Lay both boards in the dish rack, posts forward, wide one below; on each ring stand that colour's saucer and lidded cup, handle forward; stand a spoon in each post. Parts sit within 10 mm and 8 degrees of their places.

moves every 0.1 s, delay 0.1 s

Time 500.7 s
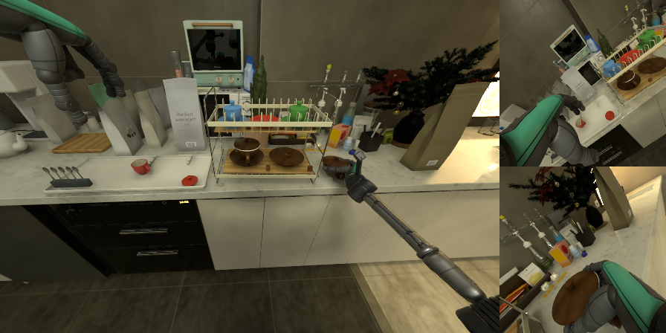C537 R592603393466536587593500537096t514491623i523606624m503598626r487598622l472598605e598586259 L437519320500598517499517402076t515499625i524408625m507408625r490460566l479461560e377526254 E500530

R498480456e529495464
R497485443500500500500t498523502i497472505e533492454
R497486441e532487453
R497489442e529482453
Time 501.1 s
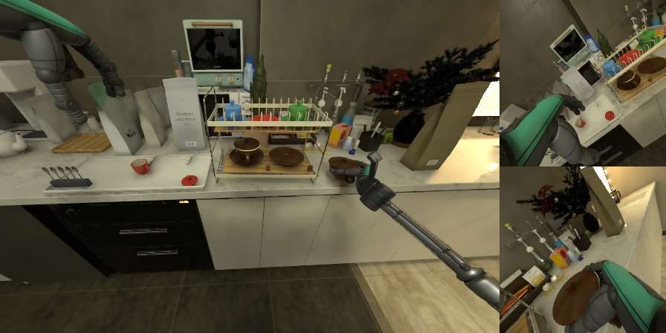C537 R591598377466536587593500536096t514491623i523606624m503598626r487598622l472598605e606584248 L437518320500598517499517402076t515499625i524408625m507408625r490460566l479461560e377526255 E500530

R495489442t499523502i497471505m503481500e523483452
R492488443e512492450
R487487445e503499452
R475484456e498504468
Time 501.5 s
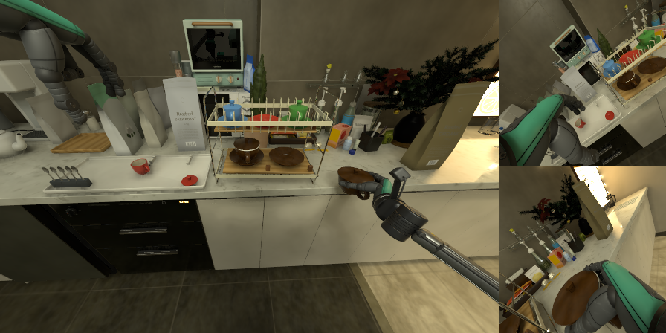C537 R589594354466536587593500537096t514491623i523606624m503598626r487598622l472598605e615579228 L437518320500598517499517402076t515499625i524408625m507408625r490460566l479461560e377526254 E500530

R461482470500501500500t500523502i496471504m503481499e494509490
R450482490500502500500e485521516
R446482505e476530534
R443483511e467534541
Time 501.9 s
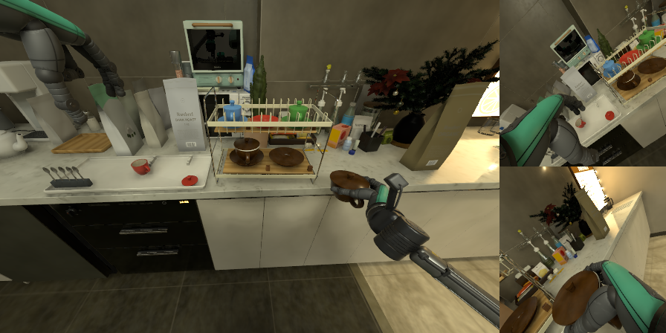C537 R573587344468536587594500535095t514490623i521604624m503598626r487598622l472598605e612583223 L437518320500598518499518402076t515499625i524408625m507408625r490460566l479461560e377527255 E500530

R442484508500500500500e463531541
R441482501501501500500e460526538
R442483497e459522535
R449487501e460517531
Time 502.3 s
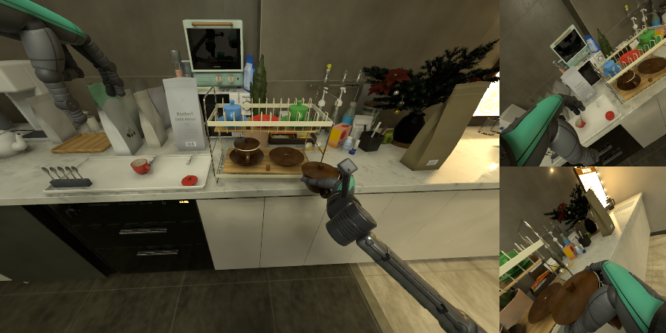C537 R551581347469536588594500533095t515490623i521604624m503598626r487598622l472598605e598595239 L437518320500598517499517402076t515499625i524408625m507408625r490460566l479461560e377526254 E500530

R458492509500500500500e464511529
R476498518e475504523
R491502522e487499516
R500502516
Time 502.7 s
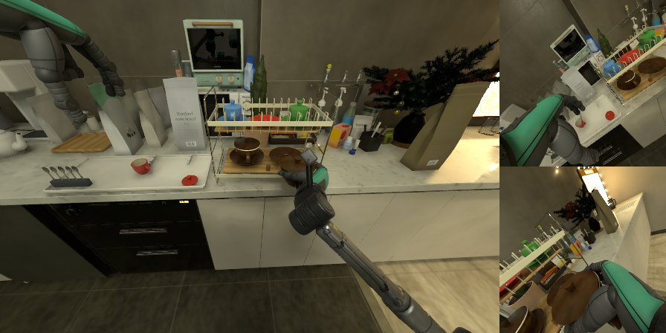C537 R537579352470536588595500532095t515490623i521604624m503597626r487598622l472598605e584600251 L437518320500598517499517402076t515499625i524408625m507408625r490460566l479461560e377526254 E500530

hold
R501499499500500500500
hold
hold
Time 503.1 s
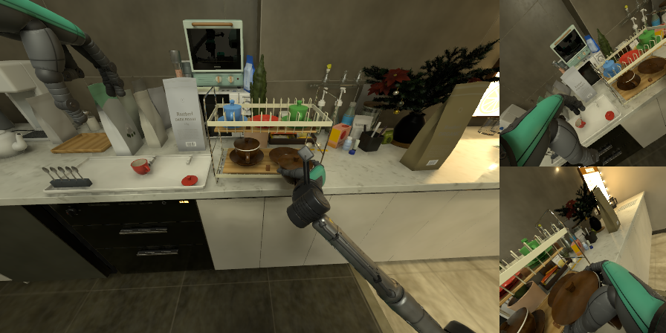C537 R537579355470536588595500533095t515490623i521604624m503597626r487598622l472598605e583600253 L437518320500598517499517402076t515499625i524408625m507408625r490460566l479461560e377526255 E500530

hold
hold
R501499513501500500500
R501499528t499524502i497472504
R501499542502501499500e488492524
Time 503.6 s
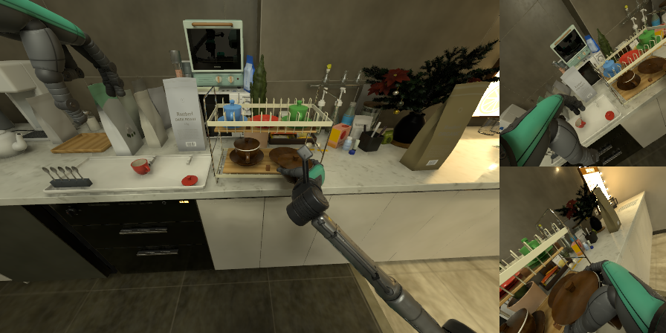C537 R537579358470535589595499533095t515490623i521604624m503597626r487598622l472598605e582600253 L437518320500598518499518402076t515499625i524408625m507408625r490460566l479461560e377526255 E500530

R501499548502502499500e486490527
R502499551503502499500e484488529
R502499551e483487528
R503500550502500499500e484485527
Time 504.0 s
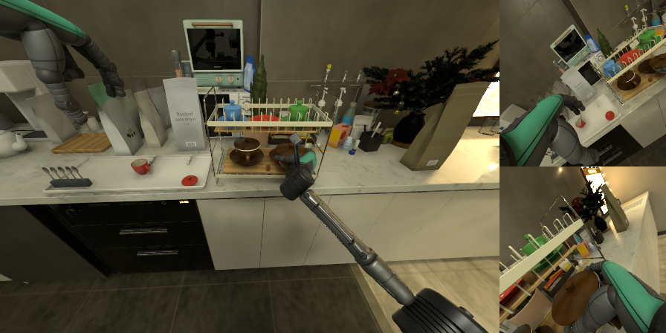C537 R538580377472533590595497531095t515490623i521604624m503597626r487598622l472598605e577596263 L437519320500598517499517402076t515499625i524408625m507408625r490460566l479461560e377526254 E500530

R504501547502500499500e486485525
R505504537502498500500e492487518
R506506527501496500500
R507508517500495500500
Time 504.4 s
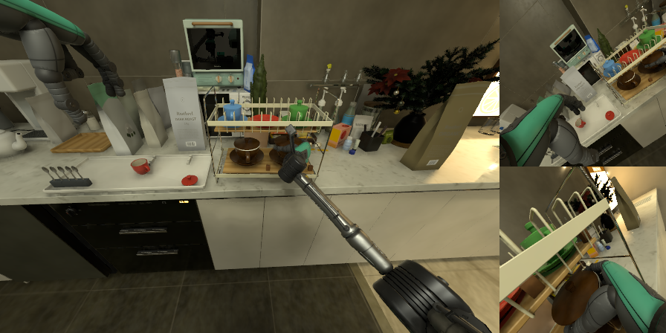C537 R539582394470531590594496532095t515490623i521604624m503597626r487598622l472598605e571591273 L437518320500598517499517402076t515499625i524408625m507408625r490460566l479461560e377526254 E500530

R505510509500497500500
R502506503
R500502501
hold
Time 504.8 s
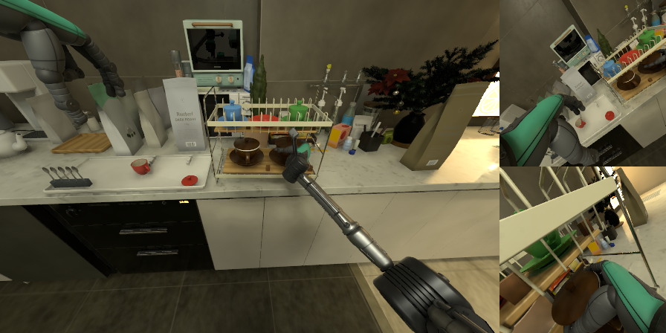C537 R540585398467531589593495536095t515490623i521604624m503597626r487598622l472598605e572589274 L437519320500598517499517402076t515499625i524408625m507408625r490460566l479461560e377526254 E500530

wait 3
R500498499
R500497499
hold
hold
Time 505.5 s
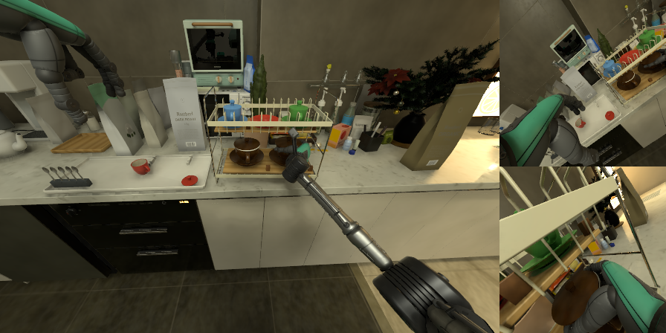C537 R540585398467531589593496536095t515490623i521604624m503597626r487598622l472598605e572589274 L437519320500598517499517402076t515499625i524408625m507408625r490460566l479461560e377526254 E500530

hold
R500499499
R500500499
R499502499
R500503499
R500503499
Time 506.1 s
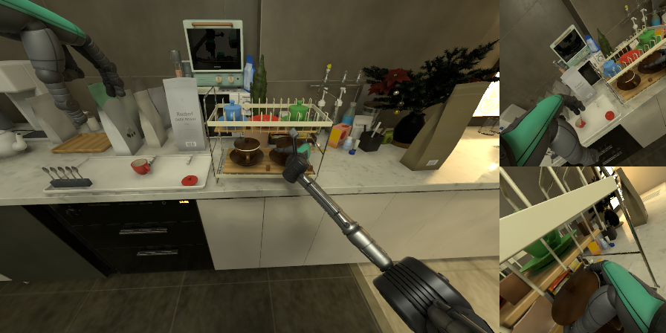C537 R540586398467531589593496536095t515490623i521604624m503597626r487598622l472598605e571590274 L437519320500598517499517402076t515499625i524408625m507408625r490460566l479461560e377526254 E500530

R500503499
R500503499
R500503499
R500502499
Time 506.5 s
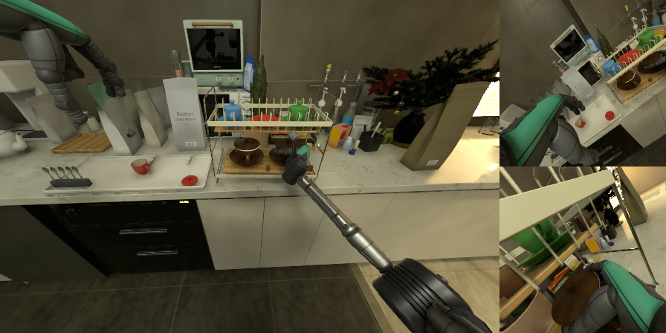C537 R540587398467531589593496536095t515490623i521604624m503597626r487598622l472598605e571590274 L437519320500598517499517402076t515499625i524408625m507408625r490460566l479461560e377526254 E500530

R500502499i498470504m503481499l499502500
R500498499
hold
R501498500
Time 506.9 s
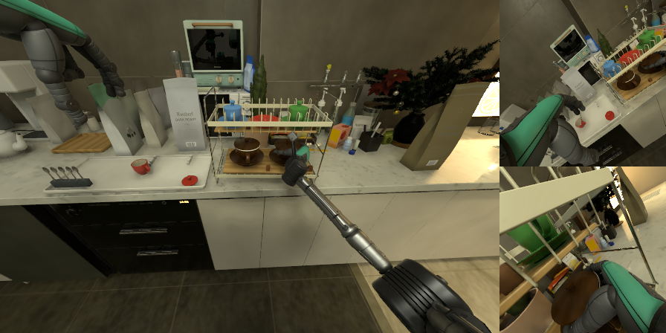C537 R540588398467531589593495536095t516490623i521604624m503597626r487598622l473599605e571590274 L437519320500598518499518402076t515499625i524408625m507408625r490460566l479461560e377526255 E500530

Rt498525502i498471504l498499500
hold
hold
hold
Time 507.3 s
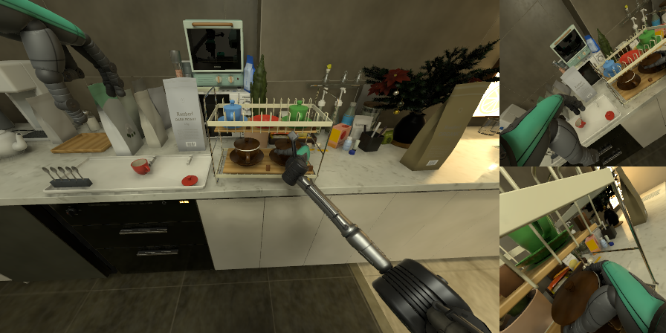C537 R540588398467532589593495536095t516490623i521604624m503597626r487598622l473598605e571590274 L437519320500598517499517402076t515499625i524408625m507408625r490460566l479461560e377526254 E500530

hold
Rt499516502i498482504m502489500l499501500
Rt500502501i500497501m500498500l500500501
Rt500499500i500500501m500501500r500501500l500501500
Rt500499500i500500501m500501500r500502500l500501499
Rt501500500i500500501m500502500r500503500l500502499
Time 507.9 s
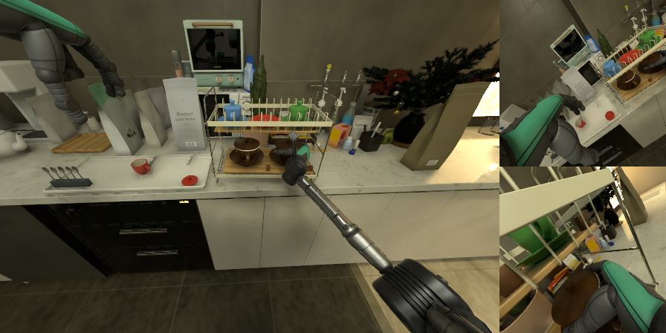C537 R540588398467531589593495536096t515487622i522608623m503599626r487598622l473598605e571590274 L437519320500598517499517402076t515499625i524408625m507408625r490460566l479461560e377526254 E500530

R499500500t501500500i500499500m500502500r500503500l500502499
Rt501497499i500503498m501508499r500508499l500505497
R500500500t501491495i500509494m501513495r500513496l499509494
Rt501487492i499513491m501514493r500514493l500512492
